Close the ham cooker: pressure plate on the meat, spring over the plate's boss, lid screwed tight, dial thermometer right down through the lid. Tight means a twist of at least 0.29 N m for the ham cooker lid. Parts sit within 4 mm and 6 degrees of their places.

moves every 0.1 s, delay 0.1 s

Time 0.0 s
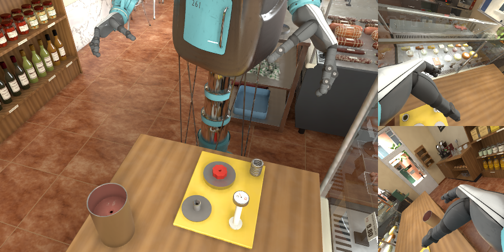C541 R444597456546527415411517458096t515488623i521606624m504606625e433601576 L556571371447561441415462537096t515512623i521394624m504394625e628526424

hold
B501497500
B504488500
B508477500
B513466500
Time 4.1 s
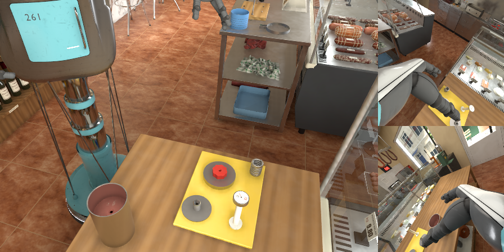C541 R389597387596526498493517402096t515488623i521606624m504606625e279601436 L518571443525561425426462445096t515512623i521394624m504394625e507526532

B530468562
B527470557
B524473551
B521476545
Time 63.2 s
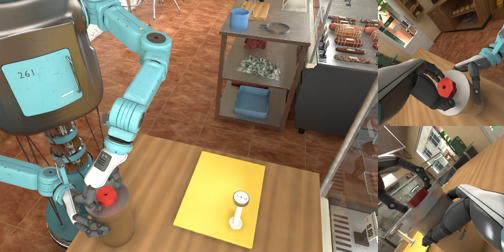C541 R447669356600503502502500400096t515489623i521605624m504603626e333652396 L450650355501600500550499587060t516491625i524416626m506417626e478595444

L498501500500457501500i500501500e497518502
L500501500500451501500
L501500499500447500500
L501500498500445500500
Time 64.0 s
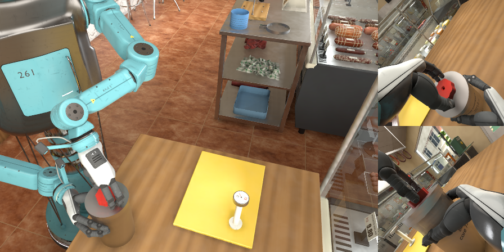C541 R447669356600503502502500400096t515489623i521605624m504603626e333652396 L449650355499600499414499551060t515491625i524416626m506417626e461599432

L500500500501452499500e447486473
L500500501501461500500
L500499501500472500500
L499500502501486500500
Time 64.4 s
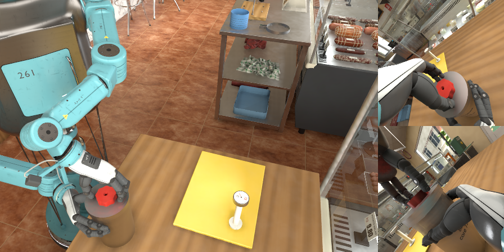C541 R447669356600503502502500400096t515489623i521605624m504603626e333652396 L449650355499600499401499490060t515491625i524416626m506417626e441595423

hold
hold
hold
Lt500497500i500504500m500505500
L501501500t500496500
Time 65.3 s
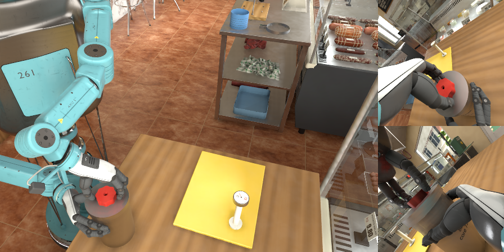C541 R447669356600503502502500400096t515489623i521605624m504603626e333652396 L449650355499600500402499483051t515487625i524421626m506423626e439595422

Lt500501499i500506499
Lt500500499i500501499m500502499
Lt500490499i499505499m500507498
Lt501477496i499510498m500512496
Lt502468493i498515497m499516495
hold
L500500500500504500500i498516497m499517495
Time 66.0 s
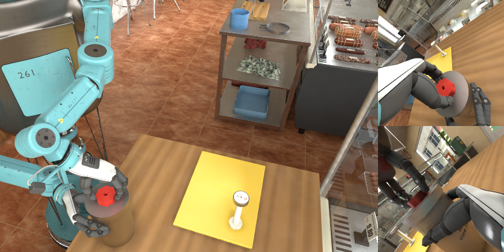C541 R447669356600503502502500400096t515489623i521605624m504603626e333652396 L450650355499600500402499483044t516484624i524425625m506425625e439595422

L500500500499514500500
L500500500499527500500
Rt503533504i499483504m499482500 L500500500500540500500e550499519
L500500500500549500500
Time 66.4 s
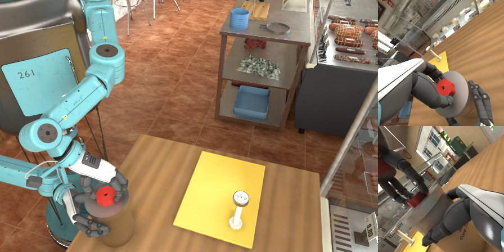C541 R447669356600503502502500400096t515489623i521605624m504603626e333652396 L450651355500600499401500511043t516484624i523426625m505425625e454596427

L500500500500553500500
L501500500500554500500e545495529
L501500500500553500500
L501500501500553500500
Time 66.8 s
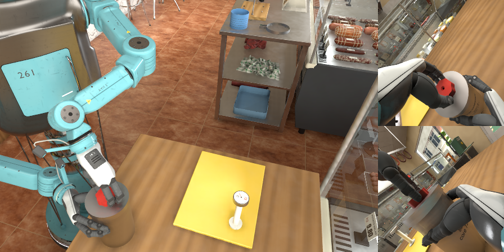C541 R447669356600503502502499400096t515489623i521605624m503603626e333652396 L449651355500600500436500577043t516484624i523426625m505426625e473594439

L501500501500553500500e525496523
L501501500499551500500t500470492e517491516
L502500500499545501500
L502500500499540501500
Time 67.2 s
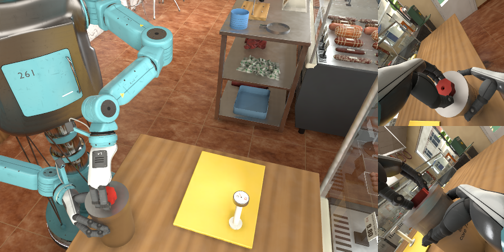C541 R447669356600503502502499400096t515489623i521605624m503603626e333652396 L449651355500600500507500600043t516484624i523426625m505425625e480592446

L502500499499535500500
L502500499500529500500
L502500499500522500500
L502500499500516500500
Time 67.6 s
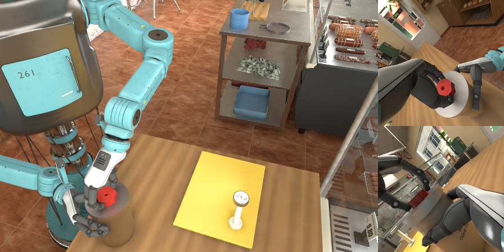C541 R447669356600503502502499400096t515489623i521605624m503603626e333652396 L449651356500600500552500586043t516484624i523426625m505425625e478596444

Rt501533504m501482500 L502500499500512500500
L502500499500510500500t499470492
L501500499500508501500
L501500499500506501500
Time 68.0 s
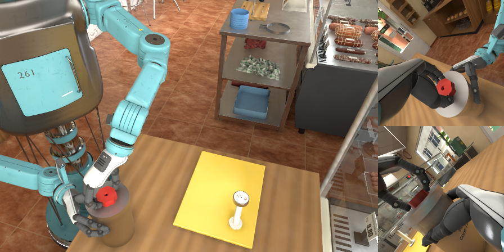C541 R448669356600503501501500400096t515489623i521605624m504603626e333652396 L449651356500600500566500575043t517484624i523426625m505425625e475597442

L501500499500505500500
L501500499500504500500
L501500499500503500500t497470492m501516495
L502500499500503500500
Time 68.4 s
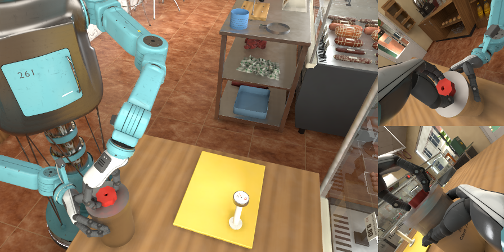C541 R447669356600503501501500400096t515489623i521605624m504603626e333652396 L449651356500600500571500571043t517484624i523426625m505426625e474598441

L502500499500504500500
L501500499500504500500
L501500499500504500500
L501500499500504500500
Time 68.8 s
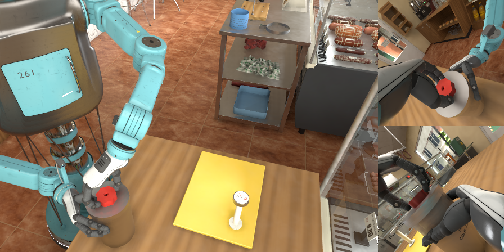C541 R447669356600503501501500400096t515489623i521605624m504603626e333652396 L449651356500600500574500567044t517484624i524426625m507425626e473598440

L501500499500504500500
L501500499500504500500
L501500499500504500500
L501500499500504501500t495470492
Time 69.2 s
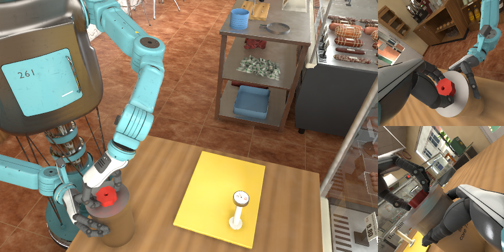C541 R448669356600503501501500400096t515489623i521605624m504603626e333652396 L449651356500600500578500563044t517484624i524426625m507425626e471598439

L501500499500504501500
L501500499500504500500
L501500499500504500500
L501500499500504500500
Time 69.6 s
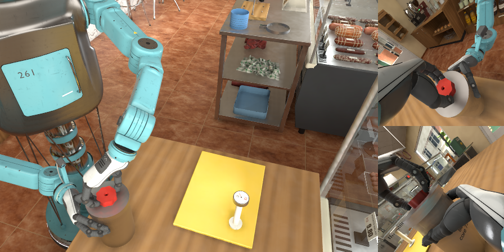C541 R448669356600503501501500400096t515489623i521605624m504603626e333652396 L449651356500600500580500560044t517484624i523426625m507425626e470598438

L501500499500503500500
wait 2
Rt500523504i500488503m500487501 Lt496479496i500511498m500511497
Rt500507501i500497501m500496500 L501499499t498494499i500503499m500503499
Rt500499500i500501500m500501500 L501498499t500501500i500499500m500499500
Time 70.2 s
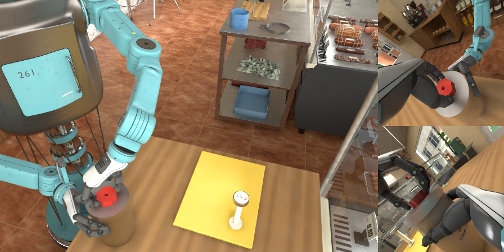C541 R448669356600503501501500400096t515489623i521605624m504603626e333652397 L449651355500600500582500557044t518484624i524425626m506425626e469598437

Rt500499500i500501499m500502500 L501496499t499501500i499499500m500499500
Rt500499500i500501499m500502500 L501489499t499502500i499499500m500498500
Rt501500500i500502498m500502499 L502481500t499502500i500498500m500498500
R500500500500500500500t501497499i500507496m500506498 L508473502500497502500t499505500i500494500m500494500e510486505
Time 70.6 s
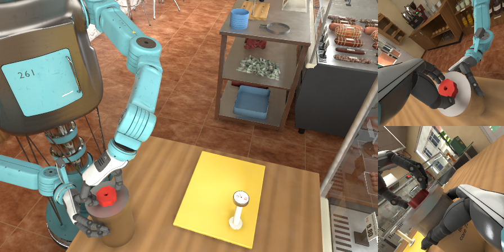C541 R448669356600503502502500400096t515485622i521607623m504605625e333652396 L450646355500600500582500557049t518487624i523423626m506423626e470596437

Rt501491494i500511494m500510495 L514470503499492504500t498506500i500492500m500493500e517486511
Rt500490493i500508496 L522473504498485507500t498504500i500494500e523491518
R499500500t500496496i500503499 L528478505498481509500t498501500
R492499500t499501500i500498501 L534482506497477511500
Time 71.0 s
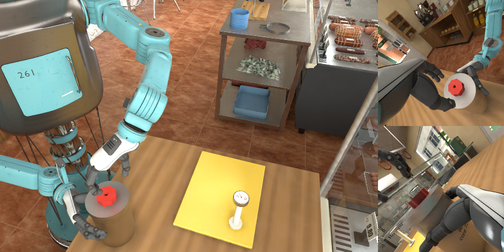C541 R447669356600503501501500400096t516475617i521617618m504615621e333652396 L458635357491600496570509571061t516492625i523415626m507416626e479591444

R483499500t500503501 L537486507497474512500
R473499499t502501500 L539490508497473513500
R465499499t501501500 L539492507497473513500
R462499500 L540496507497473512500e518503532
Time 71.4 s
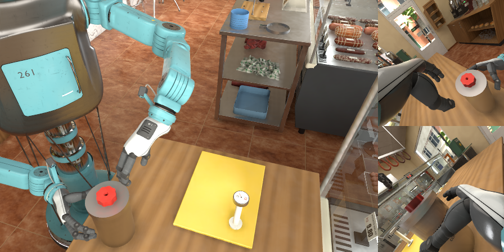C541 R439668355600504501501500400096t516478618i521614619m504615620e326652397 L472630359478597487539521590061t515491625i523415626m506416626e487593455

R462499500t499500500 L540498508497473512500e516501531
R462498500t499500500 L541501509497473512500
R464498500e466489496 L540503508497473512500
R471499500 L539507508497473512500
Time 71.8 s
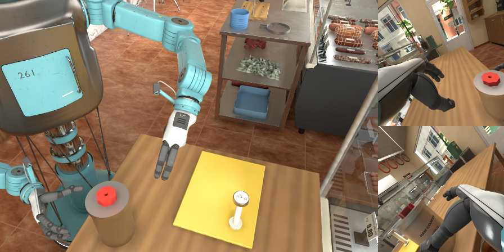C541 R421668355600504501501500400096t515479618i521614619m504615620e306649396 L491630362469590470491528595061t515491625i523415626m506416626e494594470

R480499499 L539508507497473512500
R490499500 L539510508496473513500
R497500500 L538512508496473513500
L537514507497473512500
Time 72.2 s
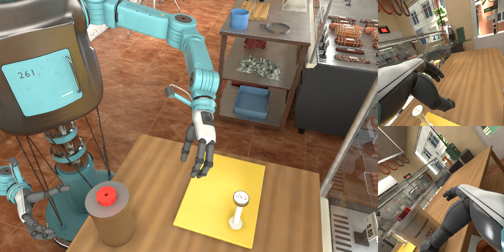C541 R415667355600504501501500400096t515479618i521614619m504615620e301647395 L507633365468582453450527582061t515491625i523415626m506416626e496595478

L536515506497473512500
L535517506497472512500
L535519506497472513500
L534520505497472512500
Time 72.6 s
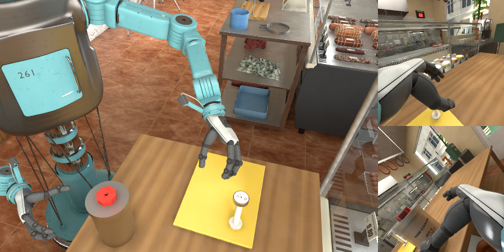C541 R415667355600503501501500400096t515479618i521614619m504615620e301647395 L521639367474576440422520559061t515491625i523415626m506416626e496597480

L533521504497472512500
L529522503497474511500
L525521503497477510500e491516487
L518518501498482508500
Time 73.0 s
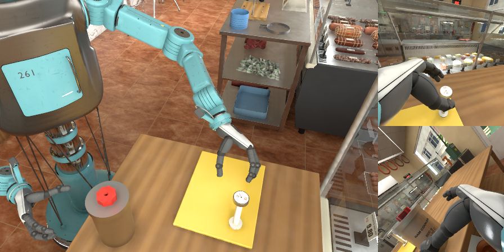C541 R415667355600503501501500400096t515479618i521614619m504615620e301647395 L535649369488569428402505521061t515491625i523415626m506416626e492608476

L511513499499487506500
L505508498500493503500
hold
hold
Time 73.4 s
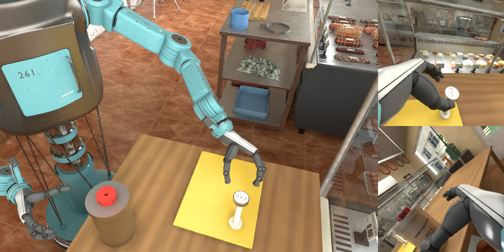C541 R415667355600503501501500400096t515479618i521614619m504615620e301647395 L539652368493567427400500509061t515491625i523415626m506416626e490610473

hold
Li500499500m500501499
Lt500505501i498494501m499511496
Lt500512500i495487500m498531480
Lt500518499i494483499m499536462
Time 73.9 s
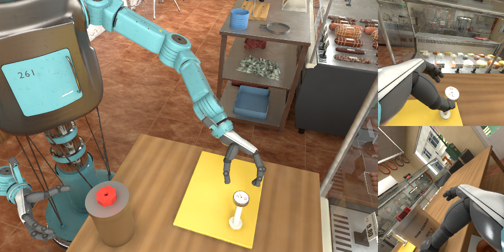C541 R415667355600503501501500400096t515479618i521614619m504615620e301647395 L539652368493568427400500509063t515496625i522408626m505430620e490610473

Lt500516498i494488498m501527459
Li496492498
hold
Lm500501494
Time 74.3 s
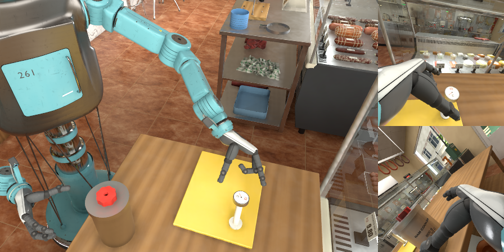C541 R415667355600503501501500400096t515479618i521614619m504615620e301647395 L539652368493568427400500509072t515512623i515395624m506456579e490610473

Lm500500495
L500502499t500495501i500505501
L500506497t500489502i500511502
L499509494t500485501i500512501
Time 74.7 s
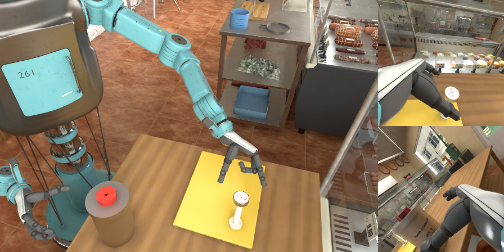C541 R415667355600503501501500400096t515479618i521614619m504615620e301647395 L539653368493568427400500509068t515509624i515398625m506456575e490610472

L499510493499499500500t500487500i500513500
L500509493t500490500i500511500
L500508493t500498500i500504500
L500507493t501486500i501514500m500500498
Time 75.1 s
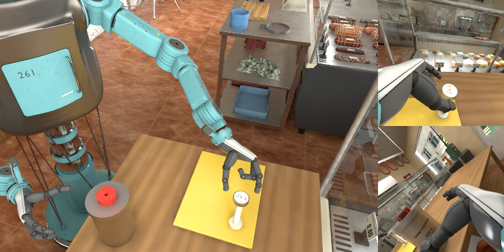C541 R415667355600503501501500400096t515479618i521614619m504615620e301647395 L539657365494567426400500508044t515494625i515414625m506456574e487612467

L499507493t500497500i500503500m500500499
L499507492t500487499i500512499m500500498
L499506492t499504500i499495500m500500501
L499505494t500504500
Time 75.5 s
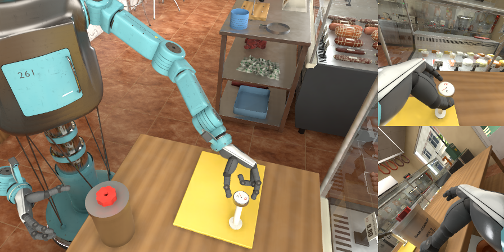C541 R415667355600503501501500400096t515479618i521614619m504615620e301647395 L538660362494567426400500508030t515485624i515423625m506456573e484613462

hold
hold
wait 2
Lt500494500i500505500
Lt500488500i500511500
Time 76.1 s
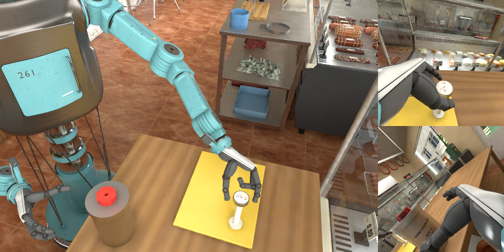C541 R415667355600503501501500400096t515479618i521614619m504615620e301647395 L538661361494567426400500508040t515490625i515416626m506456574e484613461

Lt500488500i500512500
Lt500490500i500512500
Lt500501500i500501500
Lt500498499i501505499
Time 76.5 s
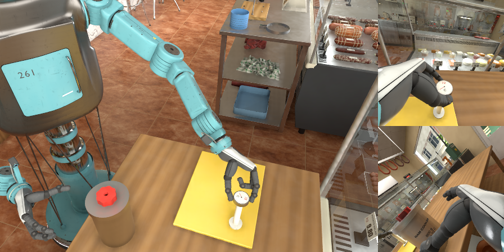C541 R415667355600503501501500400096t515479618i521614619m504615620e301647395 L538661361494567426400500508025t515481625i515426626m506456574e484613461

Lt500492498i501510498m500500497
Lt501487497i502514497
L500496500i501512497m500500497
L500490500t501486497i501514497m500500497
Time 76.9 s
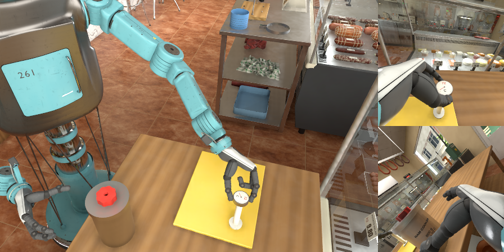C541 R415667355600503501501500400096t515479618i521614619m504615620e301647395 L538661361494567426400500508024t515481624i516428625m506456571e484613462

L501481500m500500497
L500473500m500500497
L500468500t501486498m500500497
L500466500e511483507
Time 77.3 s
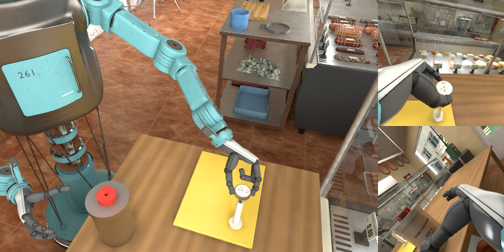C541 R415667355600503501501500400096t515479618i521614619m504615620e301647395 L538650361494567426400500508024t515481624i515428625m506456568e487610465

L500465500m500500497
L500465500
L500466500m500500497
L501466500
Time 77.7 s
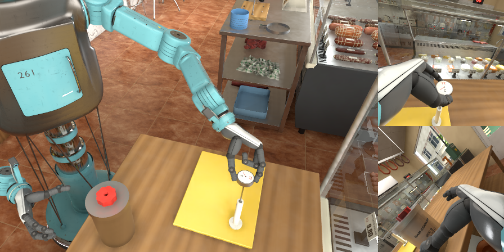C541 R415667355600503501501500400096t515479618i521614619m504615620e301647395 L538635361494567426400500508024t515481624i514428625m506456564e491603467

L500468500
L498472500m500499499
L493476500
L483476499500501500500
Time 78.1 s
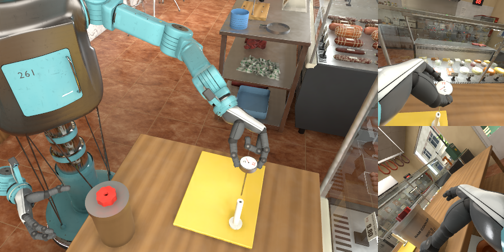C541 R415667355600503501501500400096t515479618i521614619m504615620e301647395 L538624361494567426400500508024t515481624i514428625m506456563e492599468

L471475498500502500500e505489506
L460473498500503500500
L454475498501503500500
L450478497500503500500
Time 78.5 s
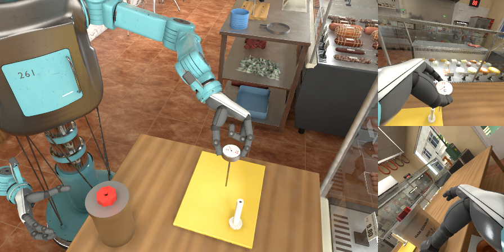C541 R415667355600503501501500400096t515479618i521614619m504615620e301647395 L521612360492567426401500511024t515481624i514428625m506455563e494595470

L447481497500503500500
L446485497500504501500
L445489497500504501500e497496490
L445493497501503500500e495496487
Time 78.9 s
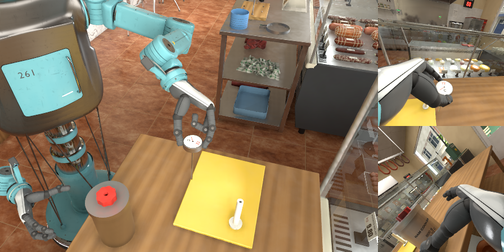C541 R415667355600503501501500400096t515479618i521614619m504615620e301647395 L499606359488567427401500516024t515481624i514428625m506455563e493594468

L444496497501503500500e493499484
L444499497500504500500e491502482
L444504497500504500500e489504480
L445508497500503501500e487505478
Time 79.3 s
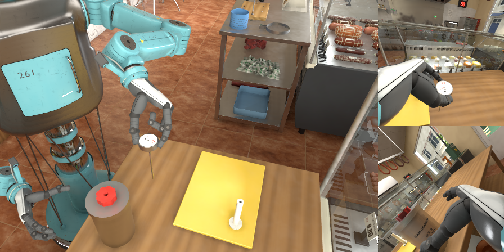C541 R415667355600503501501500400096t515479618i521614619m504615620e301647395 L478605358486567427402501520024t515481624i514428625m506455563e491594462

L447512497500503501500
L451516497501503500500
L460517498501503500500
L471517499
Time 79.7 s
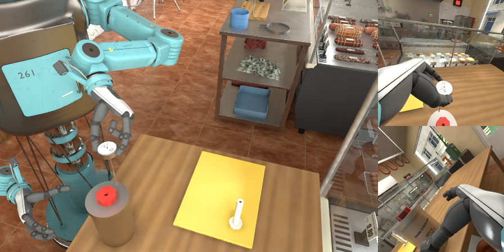C541 R415667355600503501501500400096t515479618i521614619m504615620e301648395 L456610357482567428403500524024t515481624i514428625m506455563e485597453

L483512500500501500500
L493506500500501500500
hold
hold
